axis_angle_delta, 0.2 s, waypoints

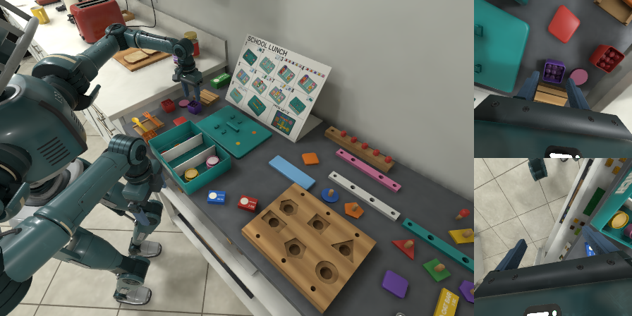R 379 -137 129, 0 1 -100, 16 99 0, 110. L 394 429 85, -1 0 -100, -84 55 1, 54. Base. Camera 641 -516 730, -5 67 -74, 100 3 -3

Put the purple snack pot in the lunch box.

right position: 0.1 0.0 0.1; rotation: 0.70 0.10 0.71 0.5
left position: -0.1 0.7 -1.2; rotation: 0.90 0.04 -0.44 0.4
base: 0.0 0.0 0.0
